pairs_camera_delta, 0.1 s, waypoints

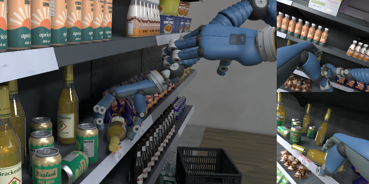R -80 136 1251, -29 96 -6, -95 -29 -7, 86, tips 26 19 198, 37 132 200, 7 132 200, -22 133 194. L 174 -95 1042, -34 36 87, 93 30 24, 154, tips 26 17 196, 37 -167 199, 7 -168 200, -22 -169 194. Camera 426, 5 -98 -20

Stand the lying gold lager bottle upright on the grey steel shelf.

R: position x=+0 y=+0 z=+0 rotation rx=-0.5 ry=-0.5 rz=+0.0 grip=-12 thumb thumb_x=+0 thumb_y=+5 thumb_z=+0 index index_x=+0 index_y=-7 index_z=+0 middle middle_x=+0 middle_y=-7 middle_z=-1 ring ring_x=+0 ring_y=-7 ring_z=+0 | L: position x=+0 y=+0 z=+0 rotation rx=+0.0 ry=+0.0 rz=+0.1
